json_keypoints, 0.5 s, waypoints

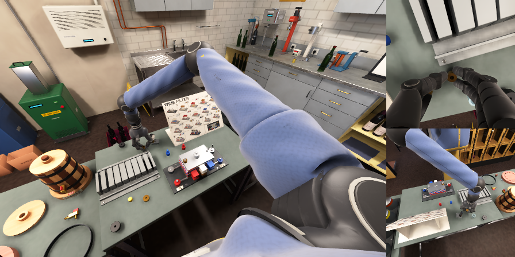R 850 -63 35, 0 0 -100, 34 94 0, 10, tips 0 -17 176, 15 14 178, -15 17 178. Base. Camera 132 -46 776, 64 -36 -67, -49 -87 0
{"arm": {"points": [850.2, -63.7, 155.0, 844.9, -77.7, 34.9, 855.2, -49.1, 35.0], "thumb": [0.0, -17.4, 176.1], "index": [15.2, 13.8, 178.0], "middle": [-15.2, 17.1, 177.6]}, "base": [0.0, 0.0, 0.000]}

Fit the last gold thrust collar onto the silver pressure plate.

{"arm": {"points": [738.5, -179.8, 245.4, 733.0, -187.8, 125.4, 743.2, -170.6, 125.5], "thumb": [0.0, -12.5, 173.9], "index": [15.2, 9.6, 176.7], "middle": [-15.2, 12.3, 175.9]}}
